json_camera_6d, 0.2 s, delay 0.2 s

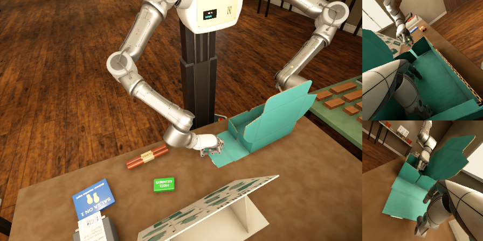R 143 141 937, 33 65 69, 93 -34 -12, 22, tips 15 24 122, 17 78 123, 7 47 80, -11 43 71. L 428 26 1040, 6 72 69, 85 -41 35, 54, tips 11 -3 134, 16 -99 135, 7 -47 80, -11 -43 71. Base. Camera 1595, -8 -71 -70
{"right": {"position": [0.143, 0.141, 0.937], "rotation": [-0.156, -0.684, 0.713, 0.933, -0.339, -0.122], "gripper": 0.022, "thumb": [0.015, 0.024, 0.122], "index": [0.017, 0.078, 0.123], "middle": [0.007, 0.047, 0.080], "ring": [-0.011, 0.043, 0.071]}, "left": {"position": [0.428, 0.026, 1.040], "rotation": [-0.531, -0.561, 0.635, 0.845, -0.408, 0.346], "gripper": 0.054, "thumb": [0.011, -0.003, 0.134], "index": [0.016, -0.099, 0.135], "middle": [0.007, -0.047, 0.080], "ring": [-0.011, -0.043, 0.071]}, "base": [0.000, 0.000, 0.000]}

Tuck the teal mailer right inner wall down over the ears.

{"right": {"position": [0.146, 0.159, 0.952], "rotation": [-0.156, -0.684, 0.712, 0.933, -0.339, -0.122], "gripper": 0.023, "thumb": [0.015, 0.024, 0.122], "index": [0.017, 0.078, 0.123], "middle": [0.007, 0.047, 0.079], "ring": [-0.011, 0.044, 0.071]}, "left": {"position": [0.429, 0.035, 1.051], "rotation": [-0.530, -0.561, 0.636, 0.846, -0.406, 0.347], "gripper": 0.054, "thumb": [0.011, -0.003, 0.133], "index": [0.016, -0.099, 0.135], "middle": [0.007, -0.047, 0.080], "ring": [-0.011, -0.043, 0.071]}, "base": [0.000, 0.000, 0.001]}
